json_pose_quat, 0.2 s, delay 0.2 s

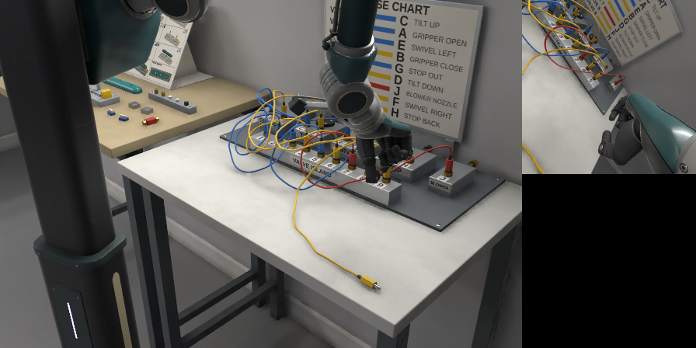R 180 -467 152, -3 -24 -97, 99 -13 0, 10, tips 18 29 107, 18 65 107, 7 44 74, -10 40 66, -22 39 60. Base. Camera -656 -643 600, 79 39 -46, 43 -90 -2
{"arm": {"position": [0.180, -0.467, 0.152], "rotation": [0.081, 0.744, 0.656, -0.094], "gripper": 0.010, "thumb": [0.018, 0.029, 0.107], "index": [0.018, 0.065, 0.107], "middle": [0.007, 0.044, 0.074], "ring": [-0.010, 0.040, 0.066], "little": [-0.022, 0.039, 0.060]}, "base": [0.000, 0.000, 0.000]}

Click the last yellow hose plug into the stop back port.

{"arm": {"position": [0.101, -0.479, 0.115], "rotation": [0.194, 0.761, 0.561, -0.263], "gripper": 0.011, "thumb": [0.018, 0.028, 0.106], "little": [-0.021, 0.039, 0.059]}, "base": [0.000, 0.000, -0.001]}
